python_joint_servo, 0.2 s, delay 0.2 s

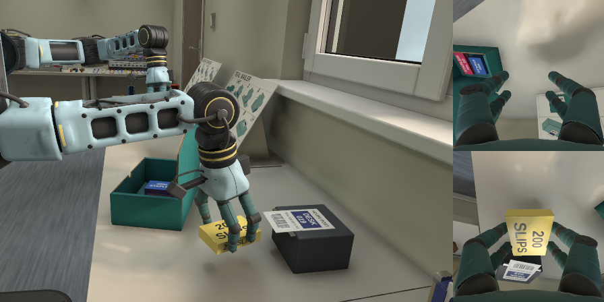R joints 74 46 -65 63 76 -84 -101, 620 -358 81, 19 8 -98, -40 92 0, 58, tips 18 -35 131, 19 39 131, -19 38 131, -19 -36 131. L joints 87 50 -75 101 93 -89 -52, 507 167 166, 12 -21 -97, 25 95 -17, 60, tips 18 38 131, 19 -38 131, -19 -38 131, -19 38 131. Torso joints 550. Base. Camera 508 -879 397, 18 93 -31, 98 -17 6
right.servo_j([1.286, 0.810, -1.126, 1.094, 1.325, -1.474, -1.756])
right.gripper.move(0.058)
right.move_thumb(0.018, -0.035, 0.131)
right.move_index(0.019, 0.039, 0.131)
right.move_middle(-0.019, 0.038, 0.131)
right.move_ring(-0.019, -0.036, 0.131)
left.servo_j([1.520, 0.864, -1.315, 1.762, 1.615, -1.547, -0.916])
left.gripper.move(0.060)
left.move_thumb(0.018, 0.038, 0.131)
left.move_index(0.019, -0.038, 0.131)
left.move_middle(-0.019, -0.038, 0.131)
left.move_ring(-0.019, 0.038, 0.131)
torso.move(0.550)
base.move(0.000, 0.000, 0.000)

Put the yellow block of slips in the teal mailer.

right.servo_j([1.222, 1.191, -1.087, 1.640, 1.426, -1.522, -1.434])
right.gripper.move(0.043)
right.move_thumb(0.018, -0.025, 0.129)
right.move_index(0.019, 0.021, 0.128)
right.move_middle(-0.019, 0.020, 0.128)
right.move_ring(-0.019, -0.019, 0.128)
left.servo_j([1.519, 0.865, -1.316, 1.763, 1.613, -1.545, -0.916])
left.move_thumb(0.018, 0.039, 0.131)
left.move_index(0.019, -0.039, 0.131)
left.move_ring(-0.019, 0.039, 0.131)
torso.move(0.551)
